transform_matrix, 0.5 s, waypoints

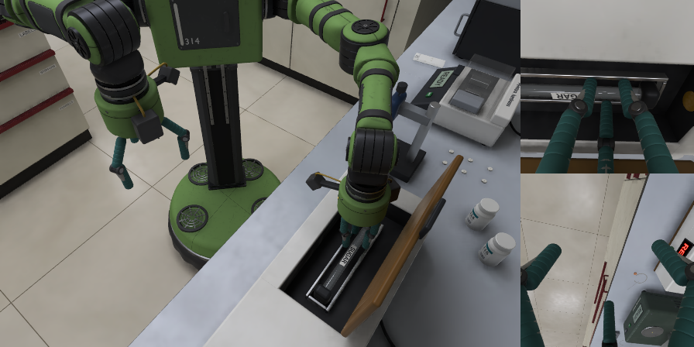R 554 -108 268, 0 0 -100, 0 100 0, 102. L 646 250 98, 7 8 -99, -96 26 -5, 30. Camera 974 23 720, -63 8 -77, 13 99 0
right matrix: -1.000 0.000 0.001 0.554 0.000 1.000 0.000 -0.108 -0.001 0.000 -1.000 0.268; gripper: 0.102
left matrix: -0.254 -0.964 0.075 0.646 -0.963 0.259 0.077 0.250 -0.094 -0.052 -0.994 0.098; gripper: 0.030

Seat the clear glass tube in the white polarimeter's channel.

left matrix: -0.250 -0.965 0.075 0.646 -0.964 0.255 0.077 0.250 -0.093 -0.053 -0.994 0.118; gripper: 0.043
